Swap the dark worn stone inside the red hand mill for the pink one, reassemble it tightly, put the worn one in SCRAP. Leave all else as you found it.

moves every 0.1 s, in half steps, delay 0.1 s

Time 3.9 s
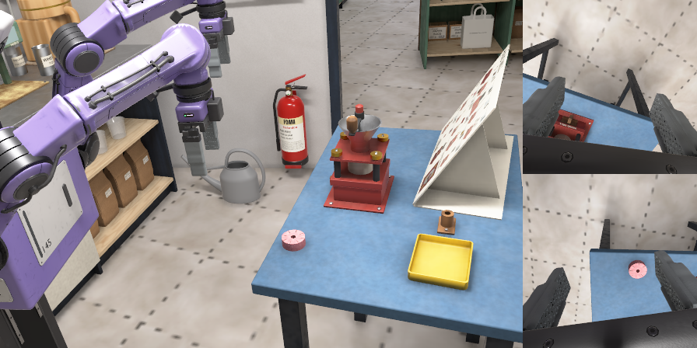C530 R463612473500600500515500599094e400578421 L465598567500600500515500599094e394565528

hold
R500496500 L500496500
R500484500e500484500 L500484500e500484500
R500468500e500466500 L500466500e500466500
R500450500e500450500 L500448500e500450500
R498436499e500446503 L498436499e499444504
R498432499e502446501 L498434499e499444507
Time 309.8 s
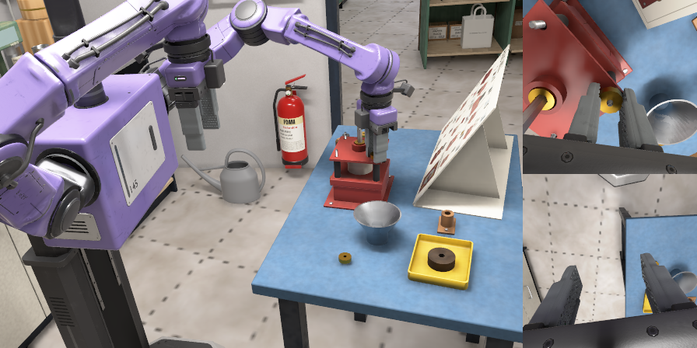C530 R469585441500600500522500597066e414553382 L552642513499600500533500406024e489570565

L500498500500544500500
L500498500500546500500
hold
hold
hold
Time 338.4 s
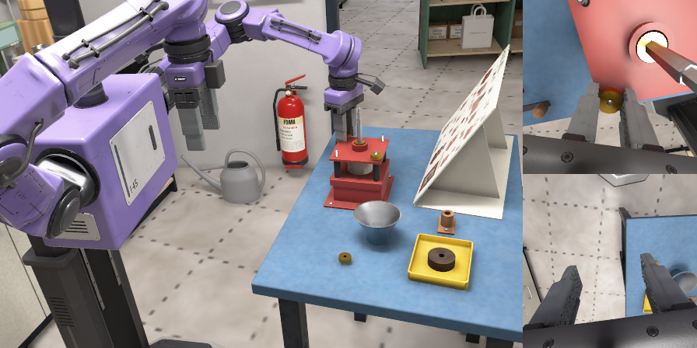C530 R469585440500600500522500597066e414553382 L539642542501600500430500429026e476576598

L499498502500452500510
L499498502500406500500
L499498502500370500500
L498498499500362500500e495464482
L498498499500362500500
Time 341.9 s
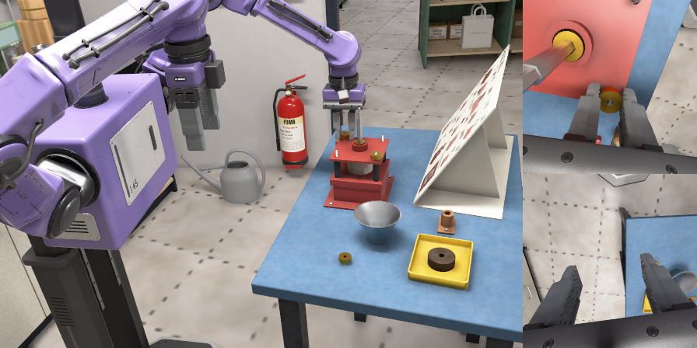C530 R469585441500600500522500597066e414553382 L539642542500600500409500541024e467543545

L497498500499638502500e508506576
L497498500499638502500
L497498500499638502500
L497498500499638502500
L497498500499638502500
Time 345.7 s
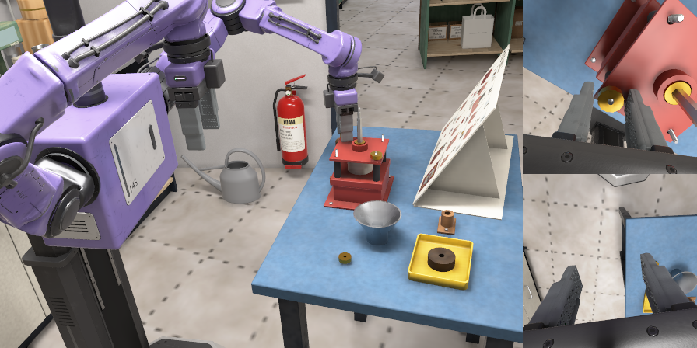C530 R469585441500600500522500598066e414553382 L538642543501600500517500401036e475570595

L499500502500364500500e492460469
L500498500500362500500
L500500500500364500500
L500500500500362500500
L500500500500364500500e493458457
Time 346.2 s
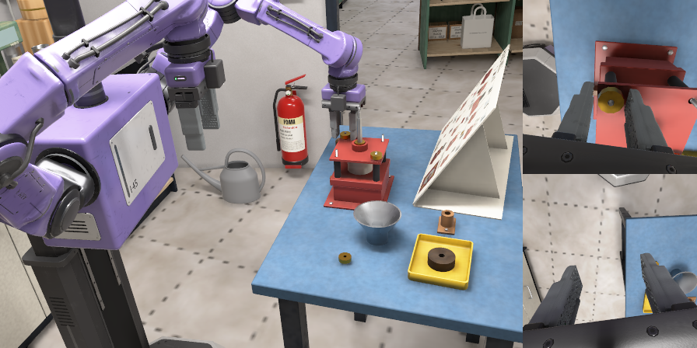C530 R469585441500600500522500597066e414553382 L538642543500600501593500464036e473560588

L500498500500362500500
L498500499499364502500
L500500500499364502500
L500500500500364500500e490466441
L500498500500362500500
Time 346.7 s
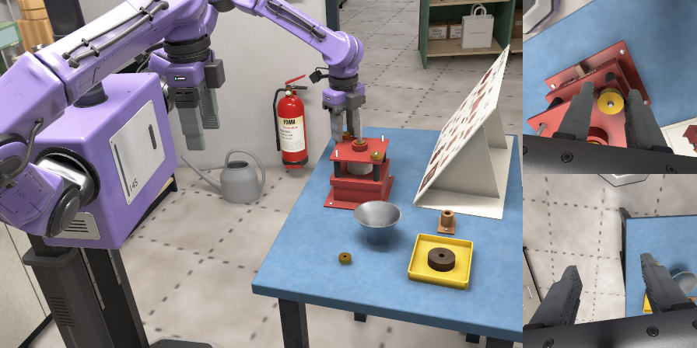C530 R469585441500600500522500597066e414553382 L538642543499600500579501561036e471551577

L498498499500362500500
L498500499500364500500
L500500500500364500500
L500500500500364500500e493486435
L500500500500364500500
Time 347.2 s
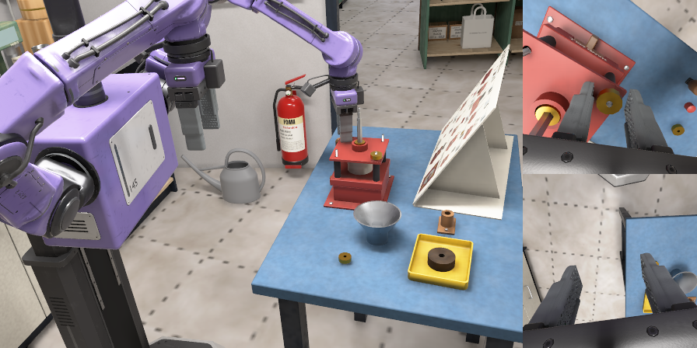C530 R469585441500600500522500597066e414553382 L538642542500600500487500599036e469545562

L500500500500364500500
L500500500500364500500
L500500500500364500500
L500500500500370500500
L500500500500408500500
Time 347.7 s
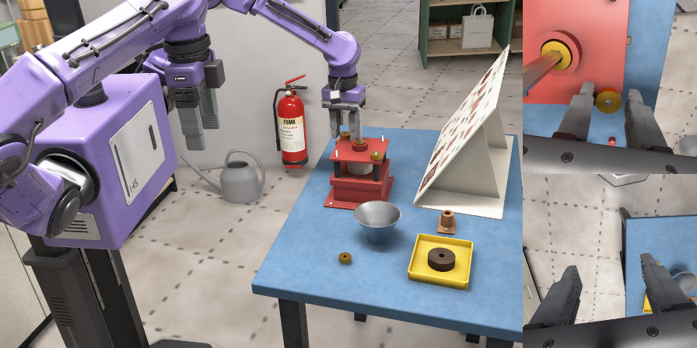C530 R469585441500600500522500597066e414553382 L538642543500600499408500540036e467543548

hold
hold
hold
hold
L500500500500542500464
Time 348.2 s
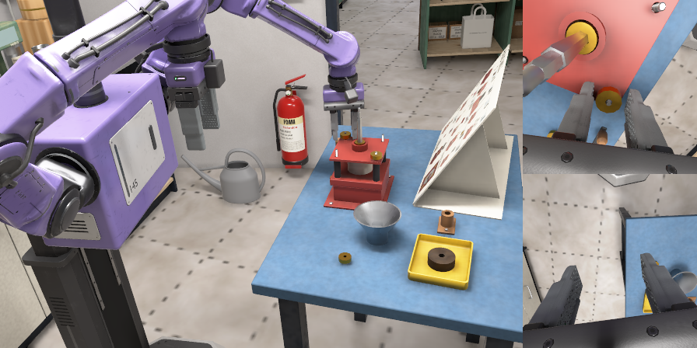C530 R469585441500600500522500597066e414553382 L538642543500600499401501511036e466543542

L500498500500584500500
L500498500500616500500
L499498502500624500500e507500568
L499498502500626500500
L499498502500626500500
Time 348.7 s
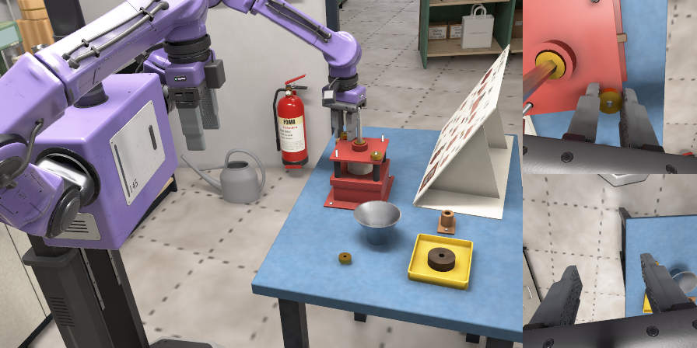C530 R469585441500600500522500597066e414553382 L539642542500600500429500570025e467543550

L499498502499626502500
L499498502499624502500
L499498502499624502500
L499498502500624500500
L499498502500626500500e510526565
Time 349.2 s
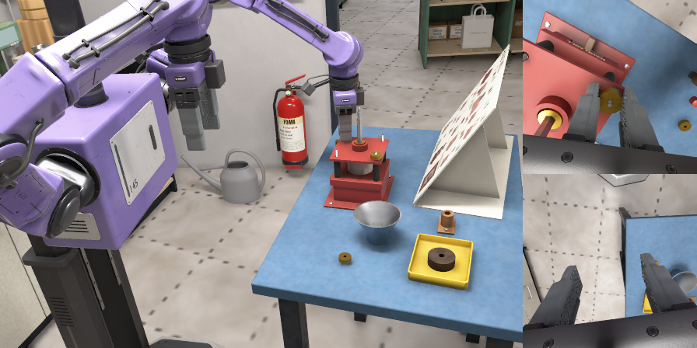C530 R469585441500600500522500597066e414553382 L538642543499600500515500599025e469545564

L500498500500626500500
L500498500500624500500
L500498500499624502500
L500498500499624502500
L498498499499622502500e510538556
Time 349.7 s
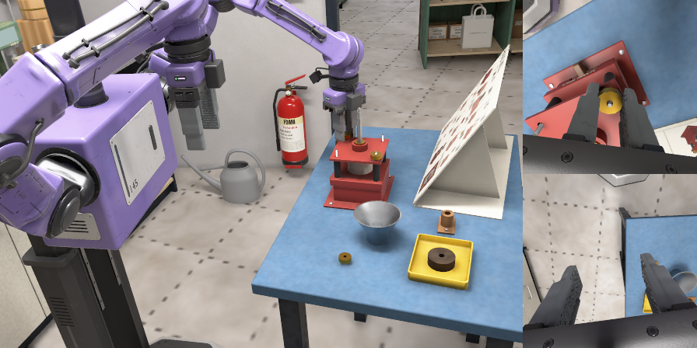C530 R469585441500600500522500597066e414553382 L539642543499600501589500546025e471551576

L497498500500604500500
L497498500499582502500
L497498500499566502500
L497498500500560500500
L497498500500560500500
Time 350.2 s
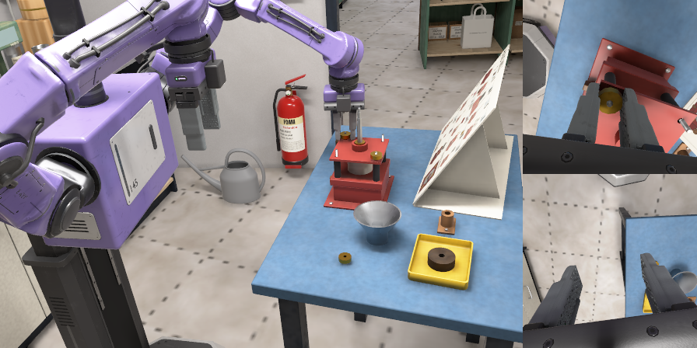C530 R469585441500600500522500597066e414553382 L539642543500600501598500478025e473558585

L497498500500560500500
L497498500500560500500
L497498500500558500500
L497498500500558500500e504524520
L497498500500558500500
